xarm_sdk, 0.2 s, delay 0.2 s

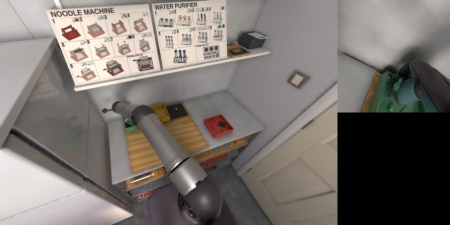R 790 220 901, 1 -2 -100, 99 -15 1, 1, tips 15 34 124, 16 58 126, 7 43 68, -10 41 61, -22 40 55. Base. Camera 19 128 1698, 63 -23 -74, -34 -94 0
arm.set_servo_cartesian([790.0, 220.4, 900.6, 179.5, 0.9, 81.5])
arm.set_gripper_position(9)
arm.move_thumb(15.4, 34.4, 124.0)
arm.move_index(16.1, 57.6, 125.8)
arm.move_middle(6.7, 43.3, 68.3)
arm.move_ring(-9.6, 41.0, 60.6)
arm.move_little(-21.5, 40.2, 54.6)
base.move(0.0, 0.0, 0.0)

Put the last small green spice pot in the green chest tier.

arm.set_servo_cartesian([790.3, 219.4, 877.8, 179.5, 0.9, 81.5])
arm.set_gripper_position(1)
arm.move_thumb(16.5, 39.1, 122.6)
arm.move_index(16.5, 52.5, 123.8)
arm.move_middle(6.7, 43.3, 68.2)
arm.move_ring(-9.6, 41.1, 60.6)
arm.move_little(-21.3, 40.2, 54.5)
base.move(-0.2, 0.2, 0.0)
